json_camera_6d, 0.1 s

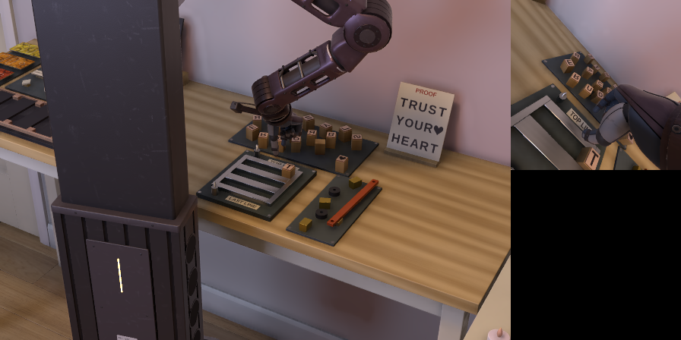R 55 -53 1907, 1 85 53, 39 -49 78, 20, tips 12 17 104, 13 63 105, 5 36 62, -8 34 54, -18 33 49. Base. Camera 1858, -1 -85 -53
{"arm": {"position": [0.055, -0.053, 1.907], "rotation": [-0.921, -0.201, 0.335, 0.390, -0.487, 0.781], "gripper": 0.020, "thumb": [0.012, 0.017, 0.104], "index": [0.013, 0.063, 0.105], "middle": [0.005, 0.036, 0.062], "ring": [-0.008, 0.034, 0.054], "little": [-0.018, 0.033, 0.049]}, "base": [0.000, 0.000, 0.000]}

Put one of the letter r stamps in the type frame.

{"arm": {"position": [0.034, -0.082, 1.957], "rotation": [-0.963, -0.137, 0.234, 0.271, -0.510, 0.816], "gripper": 0.020, "thumb": [0.013, 0.017, 0.104], "index": [0.013, 0.063, 0.105], "middle": [0.005, 0.037, 0.062], "ring": [-0.008, 0.034, 0.055], "little": [-0.018, 0.033, 0.050]}, "base": [0.000, 0.000, 0.000]}
